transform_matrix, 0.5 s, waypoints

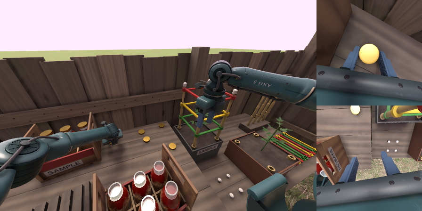R 379 -329 282, 0 1 -100, 20 -98 -1, 54. L 672 93 16, 52 15 -84, 27 -96 0, 45. Base. Camera 115 -30 566, 82 -29 -50, -33 -94 0
right matrix: 0.979 0.203 0.004 0.379 0.203 -0.979 0.008 -0.329 0.006 -0.007 -1.000 0.282; gripper: 0.054
left matrix: 0.806 0.275 0.525 0.672 0.228 -0.961 0.154 0.093 0.547 -0.004 -0.837 0.016; gripper: 0.045
base: 0.000 0.000 0.000

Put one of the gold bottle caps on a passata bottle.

left matrix: 0.806 0.275 0.524 0.672 0.228 -0.961 0.155 0.093 0.546 -0.006 -0.838 0.041; gripper: 0.035
